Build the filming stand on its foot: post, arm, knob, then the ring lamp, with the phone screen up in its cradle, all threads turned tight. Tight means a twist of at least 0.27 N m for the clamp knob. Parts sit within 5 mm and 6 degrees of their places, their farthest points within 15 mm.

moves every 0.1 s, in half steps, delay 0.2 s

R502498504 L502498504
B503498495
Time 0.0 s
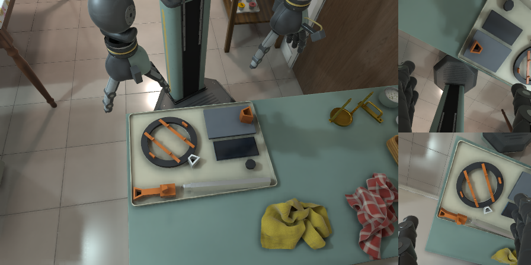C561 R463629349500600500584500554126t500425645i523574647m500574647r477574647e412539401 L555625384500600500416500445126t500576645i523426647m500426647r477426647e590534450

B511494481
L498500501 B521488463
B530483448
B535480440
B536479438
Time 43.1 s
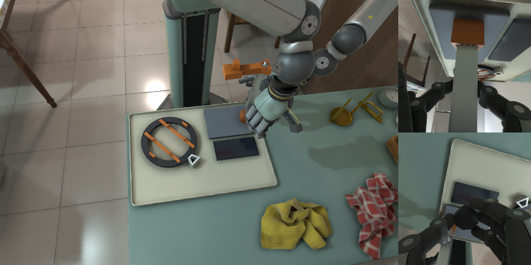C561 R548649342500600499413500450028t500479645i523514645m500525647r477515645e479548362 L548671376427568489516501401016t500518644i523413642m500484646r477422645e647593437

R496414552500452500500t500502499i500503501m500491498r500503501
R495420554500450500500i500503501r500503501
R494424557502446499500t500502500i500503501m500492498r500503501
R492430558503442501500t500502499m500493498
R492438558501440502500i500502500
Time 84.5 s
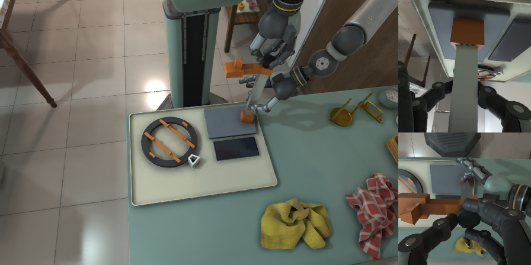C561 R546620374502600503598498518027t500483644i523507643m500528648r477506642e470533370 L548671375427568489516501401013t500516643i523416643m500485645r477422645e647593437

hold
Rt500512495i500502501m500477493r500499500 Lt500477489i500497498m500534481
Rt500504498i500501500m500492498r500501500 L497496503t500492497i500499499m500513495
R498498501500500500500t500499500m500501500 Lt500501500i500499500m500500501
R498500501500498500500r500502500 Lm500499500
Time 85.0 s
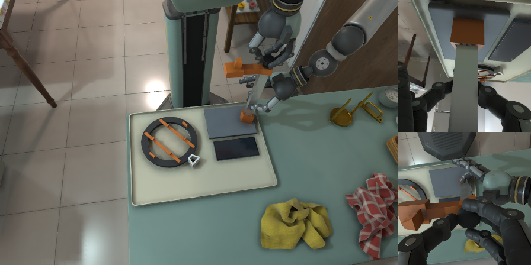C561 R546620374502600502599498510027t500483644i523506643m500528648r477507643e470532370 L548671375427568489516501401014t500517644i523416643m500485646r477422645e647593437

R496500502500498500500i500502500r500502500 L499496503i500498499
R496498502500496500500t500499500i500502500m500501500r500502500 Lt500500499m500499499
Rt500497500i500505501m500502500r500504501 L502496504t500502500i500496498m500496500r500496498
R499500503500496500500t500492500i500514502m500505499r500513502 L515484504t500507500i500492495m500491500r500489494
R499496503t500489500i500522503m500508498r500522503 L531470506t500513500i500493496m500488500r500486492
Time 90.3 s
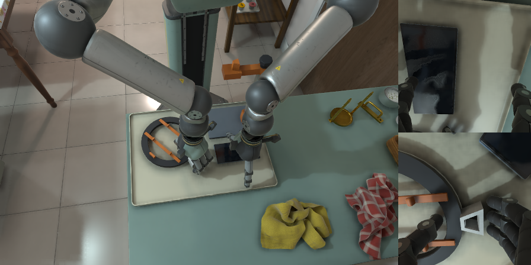C561 R498696335498600501575503434060t500461645i523538646m500538646r477538646e441580348 L539692332501600496516495401126t500575645i523397629m500428647r477399631e584585383

L495498545504500500500e512494503
L495500544505500502500e508498503
L495500535e505502502
L497500519503500501500
hold
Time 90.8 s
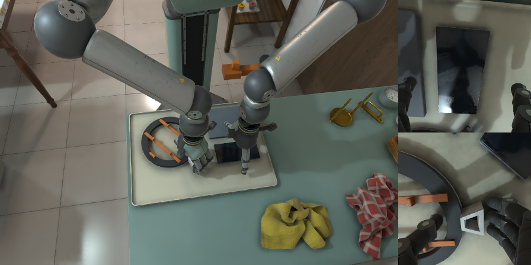C561 R498695335498600501575503434060t500461645i523538646m500538646r477538646e440581349 L538692343500600499516499401126t500576645i523397629m500426646r477399630e588584384

hold
hold
L502498504t500497500m500504500r500499499
Lt500494500m500507500
Lt500491500m500510500
Lt500489499m500510500r500498498
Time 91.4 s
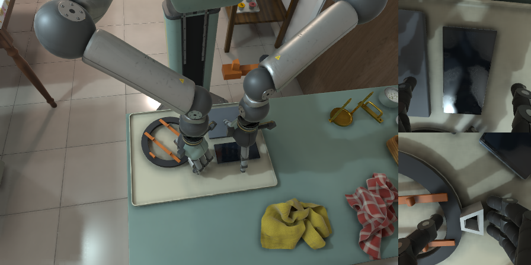C561 R498696335498600501575503434060t500461645i523538646m500538646r477538646e441580348 L538692344500600500516500401126t500575645i523397629m500427646r477399630e589584384

Lt500490499m500511500
L501498502t500492499m500511500
Lt500494500m500512500
Lt500494500m500505500
Lt500494500m500505500
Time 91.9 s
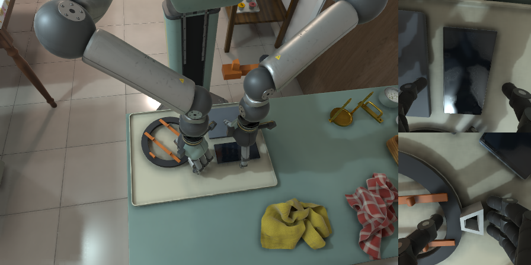C561 R498696335498600501575503434060t500461645i523538646m500538646r477538646e441580349 L538692344500600500516500401101t500561645i523397629m500442647r477400631e589584384

Lt500492500m500504500
Lt500501500m500503500r500498498
Lt500498501i500503502m500511500r500499499
Lt500501500i500500501m500501500r500498498
Lt500496500
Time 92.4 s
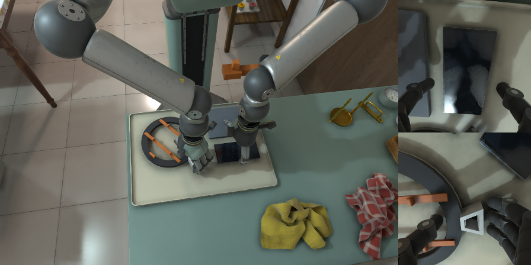C561 R498696335498600501575503434060t500461645i523538646m500538646r477538646e441580349 L538692344500600500516500401085t500554645i523397629m500451647r477400631e589584384

Lt500499499i500498499m500498500r500497497
Lt500495499m500498500r500496496
L501502502
L502512499t500497500
L502518499m500499500
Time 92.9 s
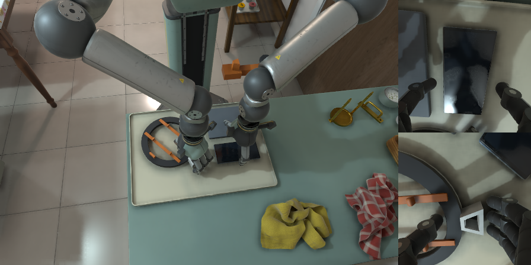C561 R498696335498600501575503434060t500461645i523538646m500538646r477538646e441580349 L538692344500600500516500401082t500553645i523397629m500453647r477401632e589584384

L501520502
L501516502
hold
L501500502499500498500
hold
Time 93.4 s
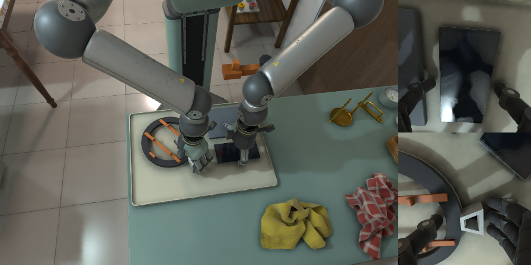C561 R498696335498600501575503434060t500461645i523538646m500538646r477538646e441580348 L538696344500600500516500401080t500550645i523397629m500452647r477401632e588587384

hold
Rt500503499i500497500m500497500r500497500 Lt500497500m500503500r500497497
Rt500505499i500495500m500495500r500495500 Lt500495500m500505500
hold
Rt500505500i500495500m500495500r500495500 Lm500505500
Rt500505500i500496500m500495500r500495500 Lm500506500
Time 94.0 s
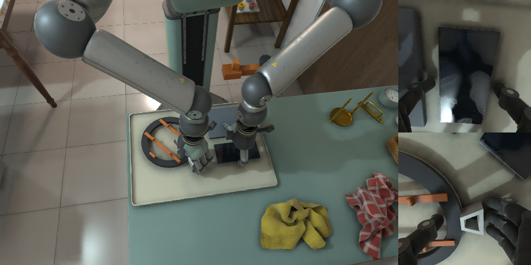C561 R498696335498600501575503434057t500462645i523536646m500537646r477536646e441580348 L538696344501600501516500401078t500548645i523397629m500452646r477401632e587587383

Ri500496500m500495500r500495500 Lt500498500
Rt500504500i500496500m500495500r500495500 Lm500506500
Rt500499500i500496500m500500501r500495500 Lt500497500
Rt500499500i500496500m500501500r500500501 Lt500496500m500505501
Rt500504499i500499500m500498499r500498499 Lt500495500m500501501
Rt500519496i500493499m500490498r500492498 Lt500498500m500505500
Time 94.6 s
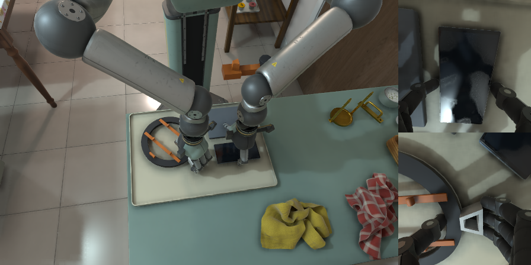C561 R498696335498600501575503434047t500466645i523529646m500531647r477529647e441580348 L538696344501600500516500401069t500544645i523397629m500457646r477401633e587587384

Rt500531490i500487497m500484497r500485496 Lt500493500i500503502m500513499r500499499
Rt500534486i500483495m500482495r500483495 L502502504t500488499i500506505m500522497r500502502
Rt500533486i500482495m500480495r500481495 Lt500487499i500506505m500523497r500505504
Rt500533486i500481495 L501494502t500486498i500506505r500506504
L503478501t500485498i500506505m500522497r500506504
R501490502 L504460490500502500500i500507505r500505504
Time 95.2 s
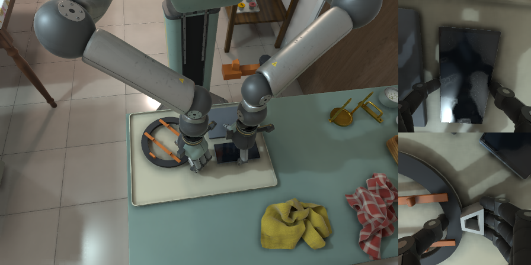C561 R498696335498600501575502434041t500471644i523529646m500530646r477528646e440580349 L538696344501600500516500401066t500543645i523403634m500460646r477405636e587587384

R501474502 L510444467500506500500i500507505r500507504
R502452504500498500500 L518432445500512500500
R500430504500494500500 L524426433500520500500i500505503m500522496
R502410506501488502500e491446510 L528424429500526500500r500505502
R508392508501480502500e497434514 L532422432500532500500r500505503
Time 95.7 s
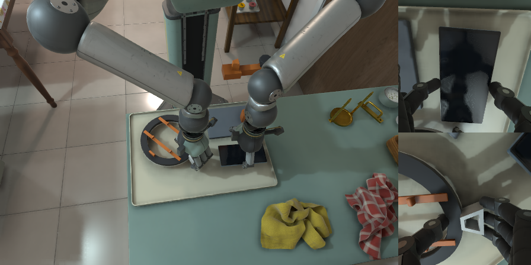C561 R498689335499600501576502435041t500470644i523529646m500530646r477528646e439578349 L541683334501600501509501400065t500543645i523411640m500460647r477415642e586580384

R510386513503474501500e499430518 L535420439500538500500i500503501r500506503
R512384519503470501500e498432520 L540418450500544500500
R517388523503470501500e505436522 L541422468500552500500i500503502
R521388528503470501500e508438523 L543424484499560498500i500505502
R526390535503468501500e511438526 L542430502500566500500
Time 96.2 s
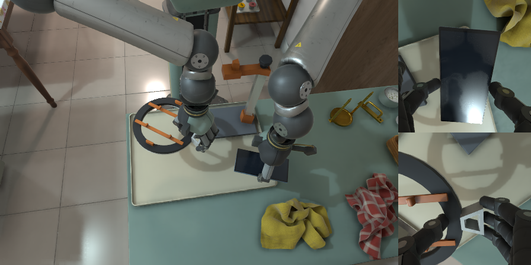C561 R500660338499600501588501453041t500470644i523529646m500530646r477528646e435560354 L549662317501600501474501403065t500543645i523417642m500460647r477421645e578568384

R528394540500468500500e519426535 L541438520502568499500i500502501r500501500
R532398545500470500500e524424540 L538444534502570499500i500502501e530452524
R535400550501470502500e527434538 L535448546502572499500
R540408557503468501500e531438541 L532458554503568501500e546460532
R545416564502468499500e536434548 L526466556503562501500e544466531
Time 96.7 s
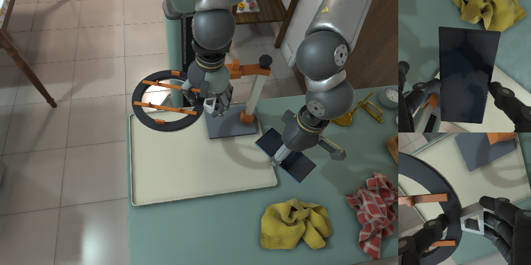C561 R508631348501600501598499481041t500470644i523529646m500529646r477528646e436541363 L560645320502600501422502438065t500543645i523421645m500460647r477423645e581553390

R547424569500470500500e538444543 L522472552502554499500
R548440573501474502500e540460533 L515478539502540499500
R543462566501478502500e539476520 L509484527503524501500
R531490548500486500500e531490506
R516506528502492499500 L501498502500502500500
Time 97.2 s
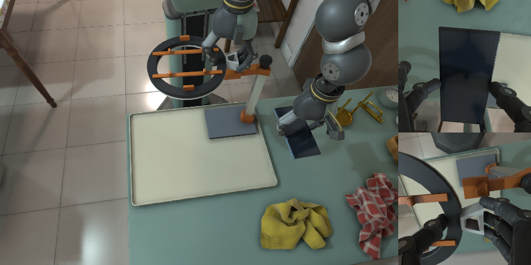C561 R520612365501600502600499509041t500470644i523529646m500529646r477528646e444526374 L566638333503600502402503482065t500543645i523422645m500460647r477423645e592543399

R505506513
R500500504501500502500
hold
hold
R500498504499500503500
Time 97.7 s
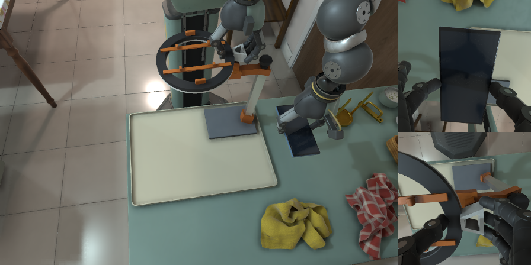C561 R524613370502600502599498514041t500470644i523529646m500529646r477528646e448525375 L566638333503600502401503485065t500543645i523422645m500460647r477423645e593542400

hold
R499508503500502504500
R497520503498502505500
R497522503
R500518504499500503500
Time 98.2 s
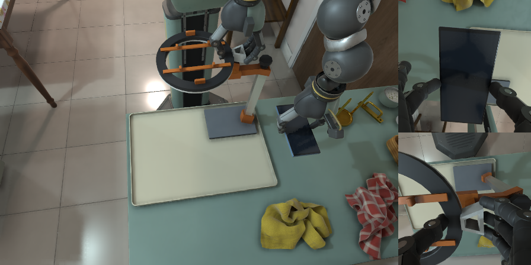C561 R524614371500600502599500513041t500470644i523529646m500529646r477528646e449525375 L566638333503600502401503485065t500543645i523422645m500460647r477423645e593542400

R500516504
R499516503
R499514503
hold
hold
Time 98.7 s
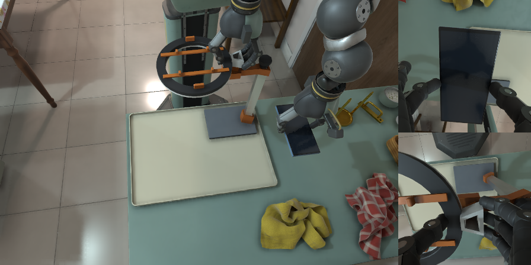C561 R523619371500600501599500513041t500470644i523528646m500529646r477527646e450527372 L566638333503600502401503485065t500543645i523422645m500460647r477423645e593542400

R499516503
R499524503r500483496 L501496502
R499528503
R499530503
R500530504500500504500
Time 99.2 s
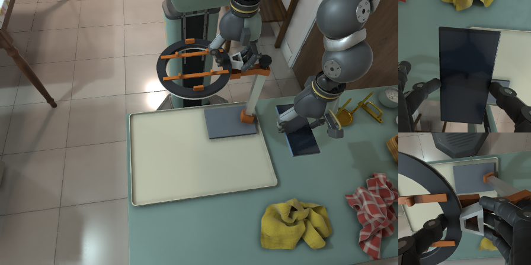C561 R523621371500600502599500513041t500470644i523528646m500529646r477527646e450528371 L566638333503600502401503485065t500543645i523422645m500460647r477423645e592542399

R500530504
hold
R499518503e511504495
Re509504496
hold
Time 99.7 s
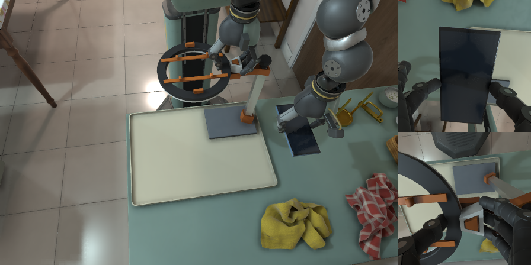C561 R523624371499600501599500513041t500470644i523528646m500529646r477527646e451530370 L566638333503600502401503485065t500543645i523422645m500460647r477423645e592542399

hold
R499518503501500502500t500518495i500491498m500490498r500491498
R499516503t500499500i500499500m500499500r500499500 L501496502500498500500
R499512503i500501500m500501500r500501500 L498490501500486500500
R499510503 L494480501497468499500
R497506503t500501500i500501500m500502501r500501500 L486470504497448499500
R497502503t500501500i500502500m500503501r500501500 L480462509497434499500
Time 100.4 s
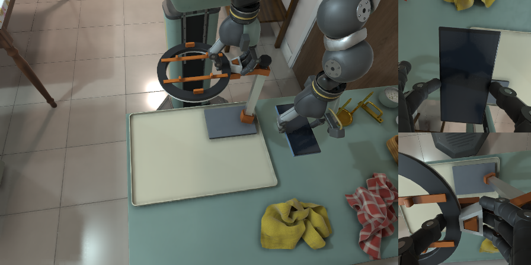C561 R524624371500600501599500513044t500467644i523528646m500529645r477528646e451530370 L566637333503600502402503480065t500543645i523422645m500460647r477423645e592542399

R497500503t500497500i500506500m500507502r500506500 L474460511497424499500
R499494503498500501500t500491500i500511500m500512501r500512500 L469458513497420499500e486490502
R499476503t500489500i500509500m500514501r500514500 L465460515497418499500e476478506
R496454502t500493500m500510500r500507500 L460462519497420499500e473474509
R480438493500504500500t500498500m500502500r500502500 L457464523497422499500e473474509
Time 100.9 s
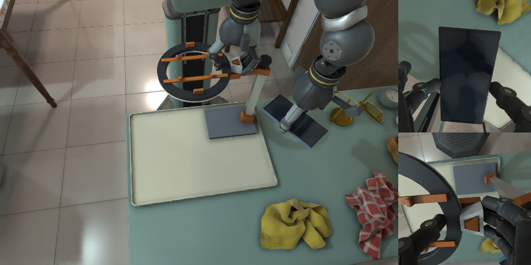C561 R524624371499600501599501513051t500465644i523534646m500534646r477533646e451529370 L561628335502600501432503427065t500543645i523422645m500460647r477423645e592540400

R457438481500506500500m500498500 L454466524497422499500e475480508
R429450461500508500500 L450466526497422499500e473480509
R405468445500508500500m500498500r500499500e421494525 L448470526497424499500e472478510
R394482434e422488536 L446472525498424501500e473480507
R391488433e429494532 L442472531498424501500e472480510
